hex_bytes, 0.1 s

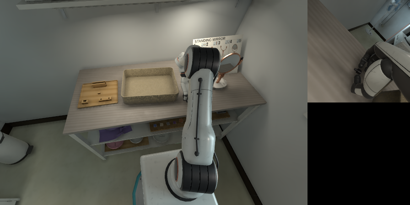R 263 749 585, 0 100 -1, 42 -1 -91, 13, tips 24 42 154, 25 91 155, 8 61 105, -14 57 94, -30 56 85. Base. Camera 1526, 0 80 60, 100 0 0

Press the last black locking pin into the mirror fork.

800800800800800800E69800800800800800800800800800800800800800800800800800800
